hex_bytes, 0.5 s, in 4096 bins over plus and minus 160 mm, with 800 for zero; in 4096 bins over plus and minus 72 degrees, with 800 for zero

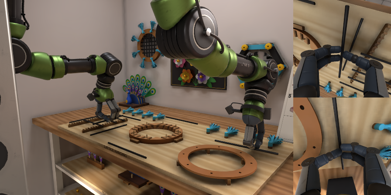R 319 279 678, 7 99 8, 63 -11 77, 0, tips 0 -9 129, 12 5 131, -12 5 131. L -158 253 923, 18 97 -14, -79 23 57, 2, tips 0 9 129, 12 -10 130, -12 -10 130. Base. Camera 1048, 0 17 99, 100 2 0

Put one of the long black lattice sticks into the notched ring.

800800800800800800FF48008008008008008008008008006DD4B08D380F921C6CFFF800800800800800800800800800800800800
